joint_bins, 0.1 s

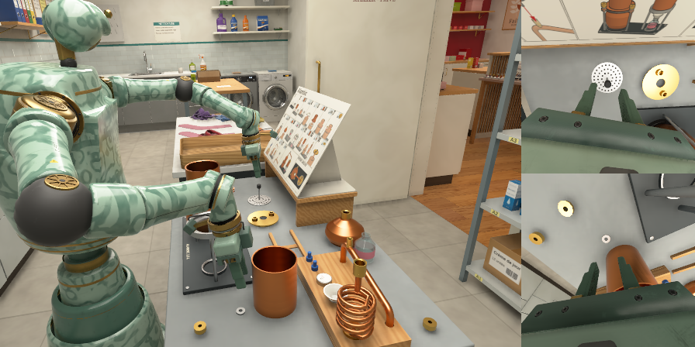R joints 67 73 -80 116 87 -84 -94, 432 -371 102, 19 -5 -98, 26 97 0, 35. L joints 96 31 -110 77 109 -74 53, 592 195 120, 15 -4 -99, -26 -96 0, 40. Torso joints 320. Base. Camera 355 -977 582, 19 91 -36, 98 -22 -3

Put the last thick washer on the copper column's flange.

124 124 123 121 118 138 126 82 128 128 128 128 128 128 128 93 128 128 128 128
